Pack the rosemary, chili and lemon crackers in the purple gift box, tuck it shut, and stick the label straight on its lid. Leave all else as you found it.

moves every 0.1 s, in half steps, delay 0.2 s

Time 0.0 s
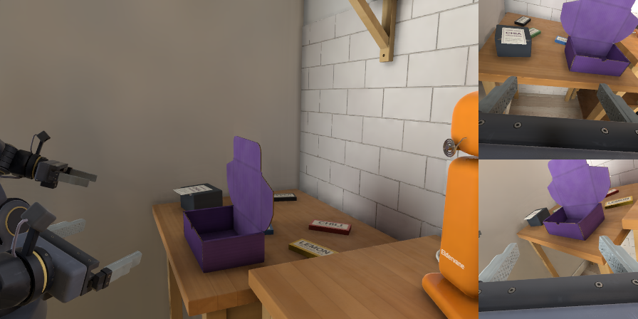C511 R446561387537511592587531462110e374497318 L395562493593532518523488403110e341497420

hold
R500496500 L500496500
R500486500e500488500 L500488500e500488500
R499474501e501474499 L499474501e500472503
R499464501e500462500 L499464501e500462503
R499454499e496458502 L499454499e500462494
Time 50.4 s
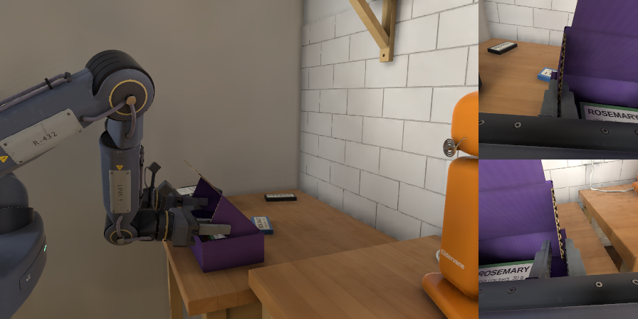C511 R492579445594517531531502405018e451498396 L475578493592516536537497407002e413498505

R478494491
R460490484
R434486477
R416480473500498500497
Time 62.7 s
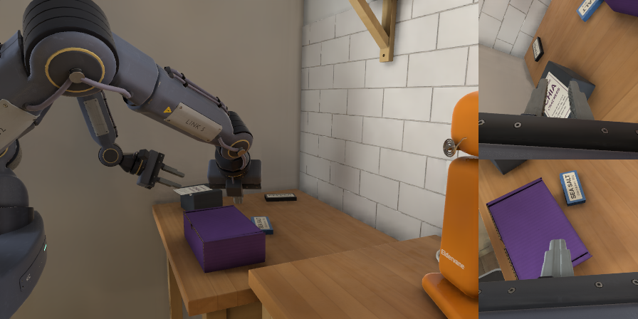C511 R499565452505574567600500492000e451488356 L450572530583544533475583451028e382469504

L464490515532502513500e506492481
L468490514527502512500
L478492509520500508500
L486496506513498504500
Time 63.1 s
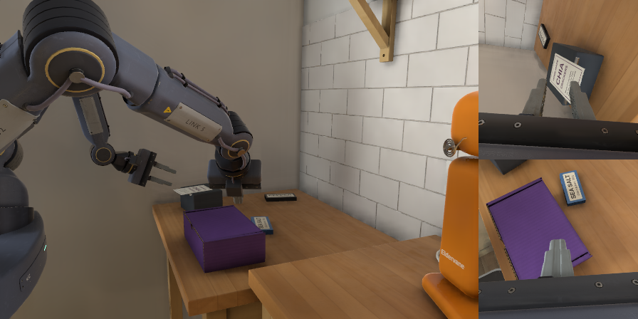C511 R498565452505574567600500492000e451488356 L443570534580544542467589469031e383468502

R499498499 L494498500
L499500499500500500500
hold
hold
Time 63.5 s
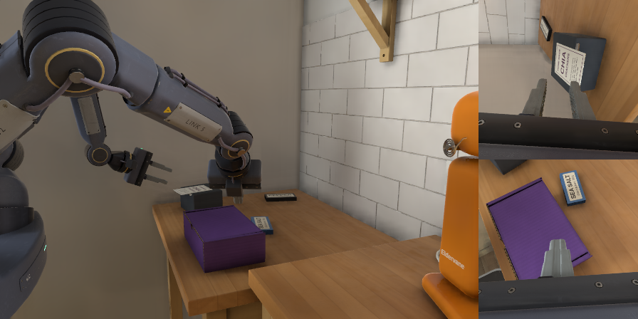C511 R499565452505574567600500492000e451488356 L440569535578542547464591479031e383468501

L501520501
L507544504
L515558511
L522558515
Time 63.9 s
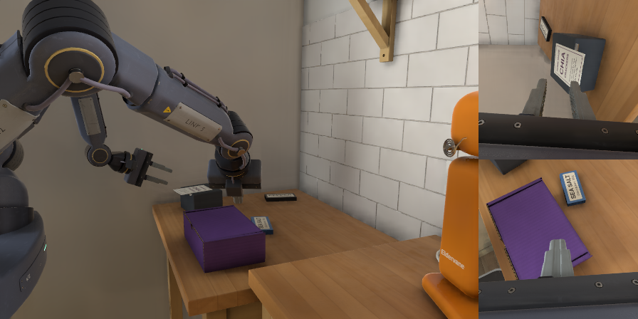C511 R498564452506574567600500492000e451488356 L440571535578542546464591479031e385469501

L527534517
L530506517
L526496516
L522496512
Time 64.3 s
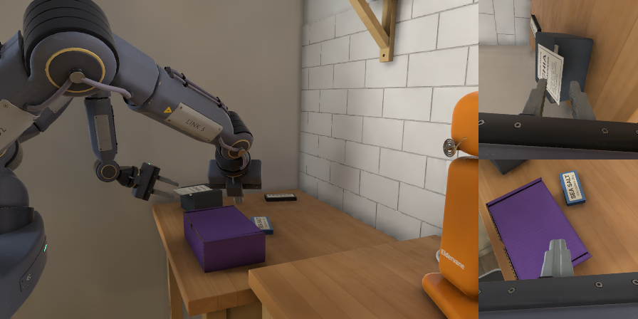C511 R499565452506574567600500492000e451488356 L445582539578542546464591479031e396480506

L511496505
hold
hold
L497498500500500500469
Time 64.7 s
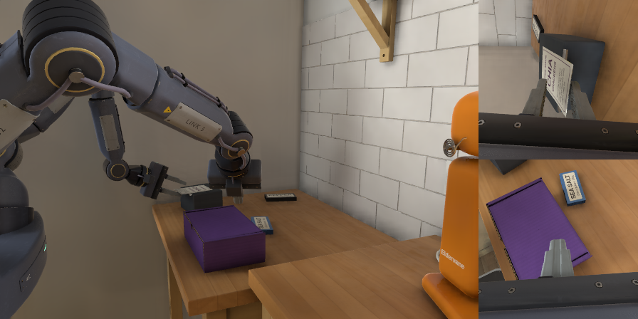C511 R499565452506574567600500492000e451488356 L450582542578542546464591478031e396480506

hold
hold
hold
hold
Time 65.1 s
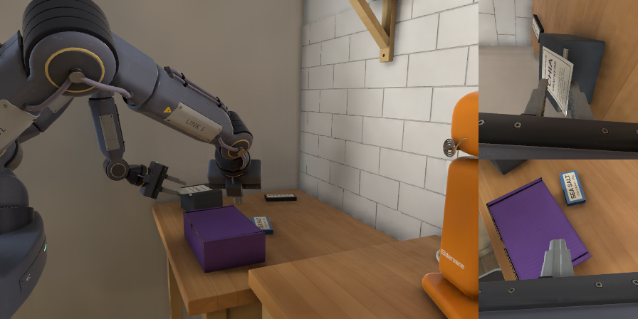C511 R499565452506574567600500492000e451488356 L450582542578542546464591478014e396480506

hold
hold
L497490497e501494490
L496478496
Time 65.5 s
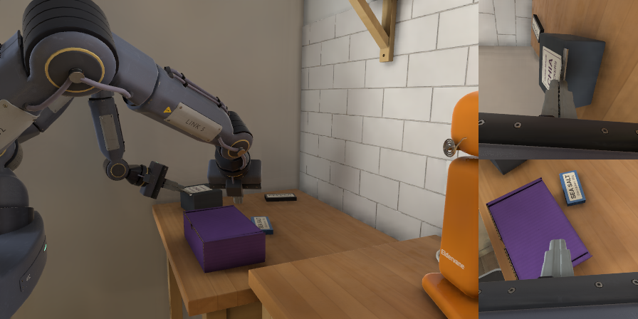C511 R499565452506574567600500492000e451488356 L450582542578542546464591478000e396480506

L491468495
L488456492
L484444491
L483436489
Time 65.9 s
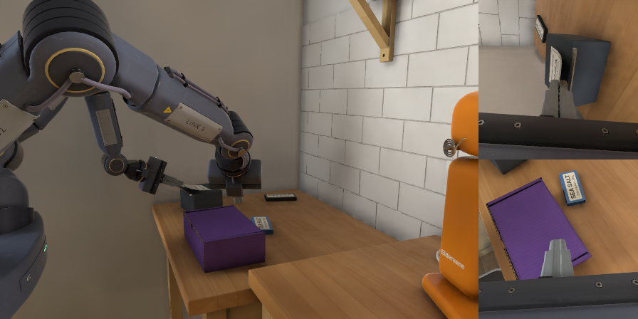C511 R499565452506574567600500492000e451488356 L449577541578542546464591478000e394476504

L484444491
L487456491
L491476495
hold
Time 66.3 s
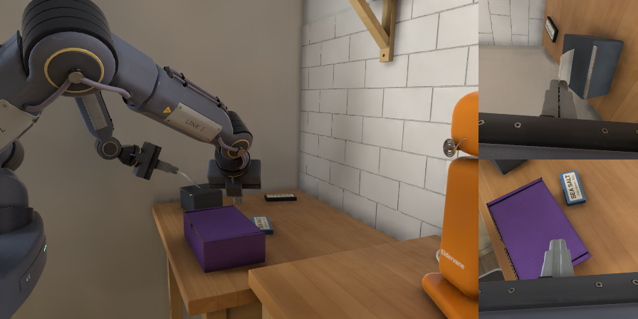C511 R498565452505574567600500492000e451488356 L446565539578542546464591478000e381466499

hold
hold
hold
L509496478500502500500
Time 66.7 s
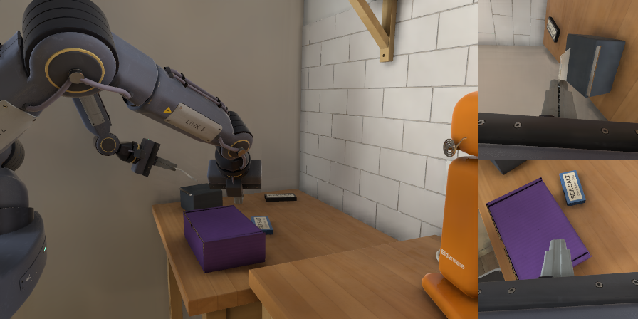C511 R499565452505574567600500492000e451488356 L445563539578542546464591478000e378464498

L523498455500504500500
L536498429500506500500e533498471
L545498414500506500500
L549498404501506499500
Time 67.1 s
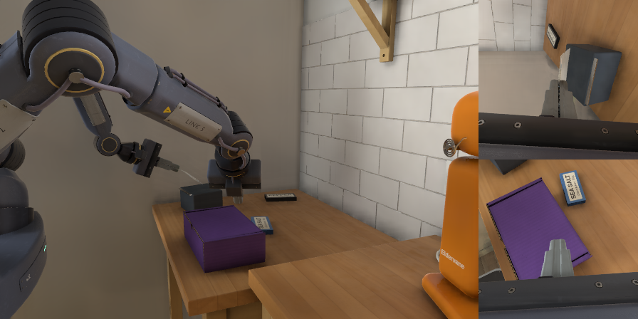C511 R499565452506574567600500492000e451488356 L450563530579542544463591479000e381463495

L550498402501506499500
L549498404500508500500
L549498406500508500500e536504444
L551498405500508500500
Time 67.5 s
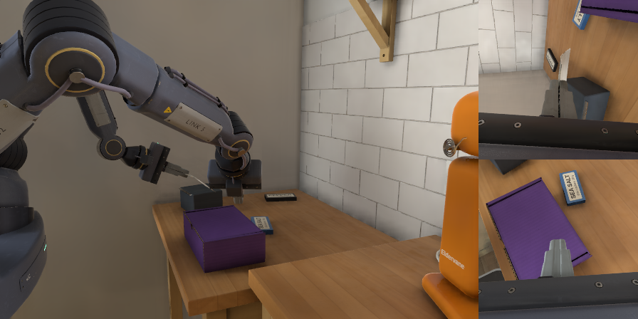C511 R499565452506574567600500492000e451488356 L460563511581542541462591481000e388463487

L550498402500508500500
L550498402500508500500
L549500404500508500500
L549500404500508500500
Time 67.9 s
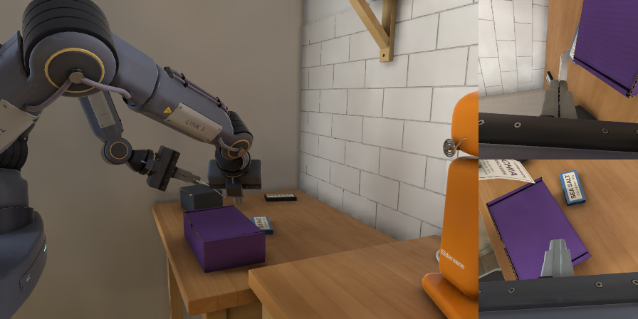C511 R499565452505574567600500492000e451488356 L473563488583542536461591484000e396464471

L545504411499506499500e528516438
L529524437499504499500
L509544467
L493546488500502500500
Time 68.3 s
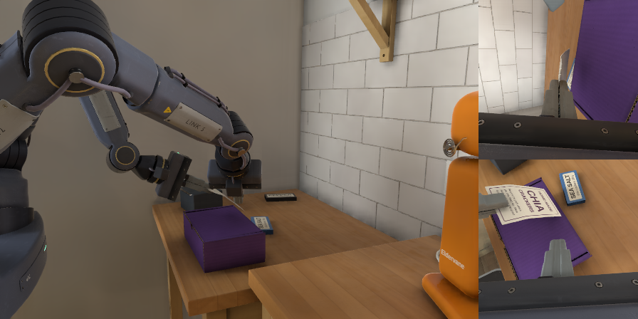C511 R499565452506574567600500492000e451488356 L482565469585542532460591485000e403468459

L481538494
L477534495
L481532494
L487526496
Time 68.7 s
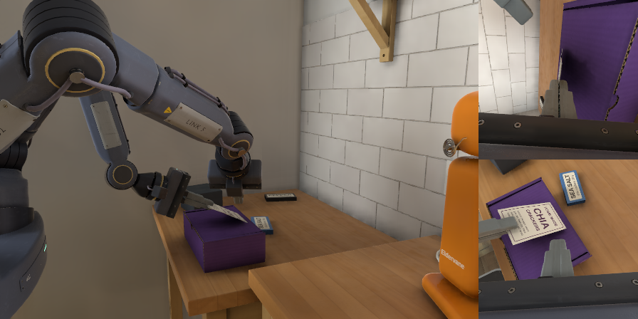C511 R499565452505574567600500492000e451488356 L480574467585542531460591486000e408473457

L490520499
L494512500
hold
L497498500
